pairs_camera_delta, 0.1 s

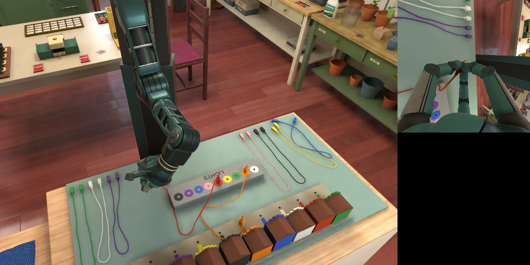R -172 134 904, -52 23 82, 20 -90 38, 4, tips 0 -14 152, 3 2 150, -12 7 152. Base. Camera 1708, 0 -72 -70

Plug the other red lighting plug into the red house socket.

position x=+39 y=+3 z=-35 rotation rx=-2.3 ry=+2.6 rz=-4.4 grip=-4 thumb thumb_x=+0 thumb_y=+6 thumb_z=-3 index index_x=-2 index_y=-1 index_z=-1 middle middle_x=+7 middle_y=-5 middle_z=-4 | base forward=+0 left=+0 turn_left=+0.0
